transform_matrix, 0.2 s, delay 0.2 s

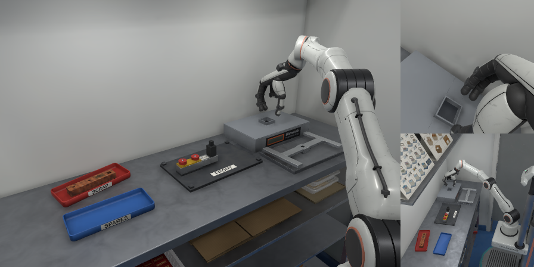R 799 -317 117, -1 1 -100, 99 12 0, 62, tips 21 25 176, 33 108 178, 9 108 178, -14 57 94, -30 55 85. Base. Camera -151 450 531, 83 -38 -40, -43 -90 -3
matrix: -0.124 0.992 -0.006 0.799 0.992 0.125 0.006 -0.317 0.007 -0.005 -1.000 0.117; gripper: 0.062; thumb: 0.021 0.025 0.176; index: 0.033 0.108 0.178; middle: 0.009 0.108 0.178; ring: -0.014 0.057 0.094; little: -0.030 0.055 0.085
base: 0.000 0.000 0.000

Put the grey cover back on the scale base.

matrix: -0.124 0.992 -0.005 0.799 0.992 0.124 0.004 -0.315 0.004 -0.005 -1.000 0.117; thumb: 0.021 0.024 0.176; little: -0.029 0.055 0.085
